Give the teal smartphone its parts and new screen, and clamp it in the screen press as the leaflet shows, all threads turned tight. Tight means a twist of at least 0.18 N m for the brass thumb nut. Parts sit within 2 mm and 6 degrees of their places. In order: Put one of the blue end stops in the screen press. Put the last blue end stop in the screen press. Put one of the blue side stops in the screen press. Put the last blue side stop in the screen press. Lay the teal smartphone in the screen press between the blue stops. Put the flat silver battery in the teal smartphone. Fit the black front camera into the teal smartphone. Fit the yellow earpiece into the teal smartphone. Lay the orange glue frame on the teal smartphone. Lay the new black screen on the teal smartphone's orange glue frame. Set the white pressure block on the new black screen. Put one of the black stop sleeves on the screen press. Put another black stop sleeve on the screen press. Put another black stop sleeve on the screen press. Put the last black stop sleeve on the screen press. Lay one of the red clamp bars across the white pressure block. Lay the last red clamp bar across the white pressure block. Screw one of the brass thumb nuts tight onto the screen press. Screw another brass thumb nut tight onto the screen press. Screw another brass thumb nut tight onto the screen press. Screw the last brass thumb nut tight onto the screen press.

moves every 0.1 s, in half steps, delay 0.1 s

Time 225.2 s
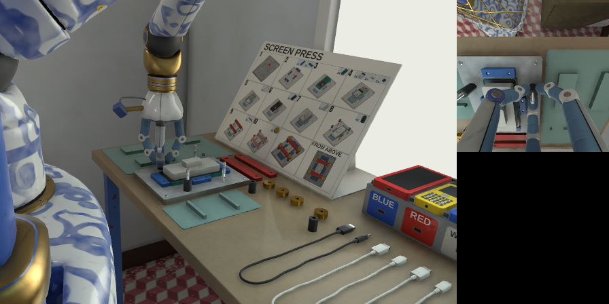C521 R469584452499600500490500600012t500486646i512507646m488507647e496474390

hold
Rt500503498i497497498m504498498
Rt500501499i499499499m501499499
Rt500499500i500501500m499500500
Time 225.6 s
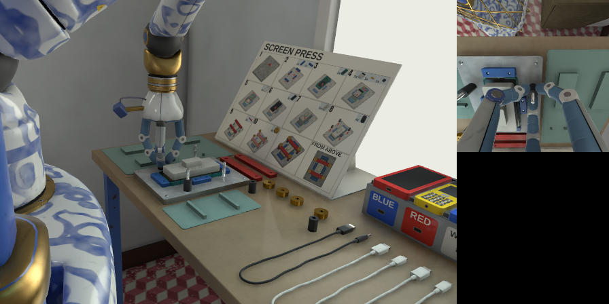C521 R469584452499600500490500600012t500486646i512507646m488507647e496474390

Rt500499500i501501500m499501500
Rt500498500i502501500m498501500
Rt500497500i502501500m498501500
Rt500496500i503502500m496502500
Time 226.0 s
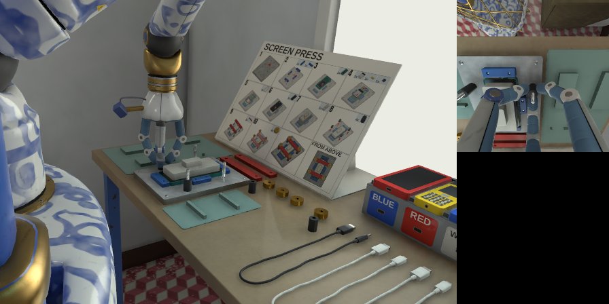C521 R469584452499600500490500600016t500484646i514508647m486508647e496474390

Ri503502500
hold
hold
R500496500
R500478500
